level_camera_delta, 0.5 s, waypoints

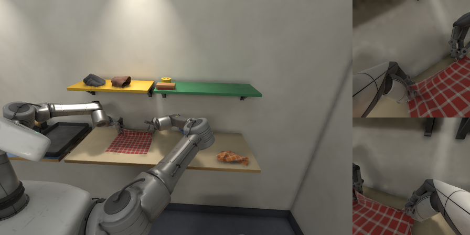R -166 585 1045, -46 85 27, 6 -27 96, 0, tips 18 45 134, 25 57 136, 6 59 136, -11 52 131. L -349 594 1045, 17 95 25, -13 28 -95, 0, tips 18 -46 134, 27 -54 136, 4 -52 135, -11 -51 131. Base. Camera 622, 1 42 91, 100 -2 0

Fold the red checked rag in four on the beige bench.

R501501502500501499500t501515494i497489496m500494497r500500500 L501500501500500500500t504465481i492522489m502511494r500500500 B500500500
